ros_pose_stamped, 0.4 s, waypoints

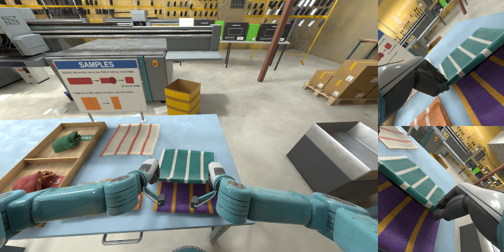R 372 -90 893, 12 0 -99, 99 -6 12, 0, tips 15 37 125, 22 52 126, 6 50 125. L 386 134 891, 13 0 -99, -99 5 -13, 0, tips 17 -37 124, 22 -51 126, 7 -50 125. Base. Head 0 42. Camera 146 0 1384, 74 0 -67, 0 -100 0
right_pose: {position: {x: 0.3718, y: -0.0900, z: 0.8927}, orientation: {x: 0.725, y: 0.686, z: 0.042, w: 0.041}}
right_gripper: {position: 0.0000}
right_thumb: {thumb_x: 0.0154, thumb_y: 0.0373, thumb_z: 0.1254}
right_index: {index_x: 0.0216, index_y: 0.0516, index_z: 0.1261}
right_middle: {middle_x: 0.0060, middle_y: 0.0504, middle_z: 0.1253}
left_pose: {position: {x: 0.3863, y: 0.1340, z: 0.8914}, orientation: {x: -0.686, y: 0.725, z: -0.044, w: 0.045}}
left_gripper: {position: 0.0000}
left_thumb: {thumb_x: 0.0166, thumb_y: -0.0371, thumb_z: 0.1242}
left_index: {index_x: 0.0223, index_y: -0.0514, index_z: 0.1260}
left_middle: {middle_x: 0.0067, middle_y: -0.0499, middle_z: 0.1254}
base: {forward: 0.0000, left: 0.0000, turn_left: 0.000}
head: {pan: -0.001, tilt: 0.735}

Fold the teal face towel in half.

right_pose: {position: {x: 0.4129, y: -0.0919, z: 0.9039}, orientation: {x: 0.727, y: 0.686, z: 0.009, w: 0.009}}
right_thumb: {thumb_x: 0.0197, thumb_y: 0.0771, thumb_z: 0.1046}
right_index: {index_x: 0.0182, index_y: 0.0247, index_z: 0.1120}
right_middle: {middle_x: 0.0049, middle_y: 0.0379, middle_z: 0.1182}
left_pose: {position: {x: 0.4276, y: 0.1317, z: 0.9023}, orientation: {x: -0.688, y: 0.725, z: -0.012, w: 0.011}}
left_thumb: {thumb_x: 0.0201, thumb_y: -0.0727, thumb_z: 0.1053}
left_index: {index_x: 0.0178, index_y: -0.0257, index_z: 0.1121}
left_middle: {middle_x: 0.0055, middle_y: -0.0380, middle_z: 0.1177}
base: {forward: -0.0001, left: 0.0000, turn_left: 0.000}
head: {pan: 0.001, tilt: 0.733}
